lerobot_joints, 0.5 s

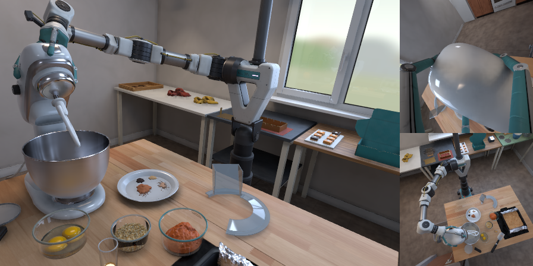R joints 102 37 -89 35 -44 71 -80, 827 -210 375, 46 68 -56, -4 -62 -78, 134, tips 0 -74 200, 64 33 199, -66 34 200. Torso joints 395. Base. Camera 1115 559 493, -74 -57 -34, -63 77 8
{"j1.pos": 101.5, "j2.pos": 36.7, "j3.pos": -89.1, "j4.pos": 35.1, "j5.pos": -43.7, "j6.pos": 70.6, "j7.pos": -79.5, "grip.pos": 77, "thumb_x.pos": 0.0, "thumb_y.pos": -73.7, "thumb_z.pos": 199.7, "index_x.pos": 64.1, "index_y.pos": 33.3, "index_z.pos": 199.3, "middle_x.pos": -65.6, "middle_y.pos": 34.3, "middle_z.pos": 200.1, "t1.pos": 394.6, "forward.pos": 0.0, "left.pos": 0.0, "turn_left.pos": 0.0}

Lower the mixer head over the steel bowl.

{"j1.pos": 102.2, "j2.pos": 36.2, "j3.pos": -90.2, "j4.pos": 35.3, "j5.pos": -45.1, "j6.pos": 70.6, "j7.pos": -78.7, "grip.pos": 67, "thumb_x.pos": -1.0, "thumb_y.pos": -35.0, "thumb_z.pos": 199.9, "index_x.pos": 19.5, "index_y.pos": 17.8, "index_z.pos": 201.2, "middle_x.pos": -9.5, "middle_y.pos": 8.0, "middle_z.pos": 195.2, "t1.pos": 394.4, "forward.pos": -0.1, "left.pos": 0.0, "turn_left.pos": 0.0}
